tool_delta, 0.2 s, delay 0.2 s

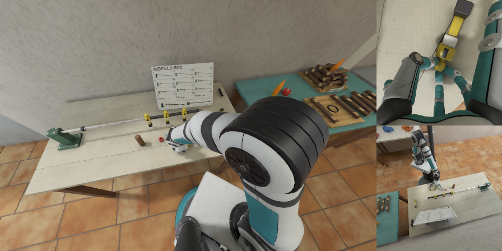R -36 723 327, 7 96 28, -22 29 -93, 16, tips 0 -16 144, 108 -35 134, 10 14 145, -9 12 145, -109 -36 133. Base. Camera 1563, 0 84 55, 100 0 0

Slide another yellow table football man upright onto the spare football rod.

R507491480507494488485t500515491i490503507m491487491r509488492l509504507 B500500500
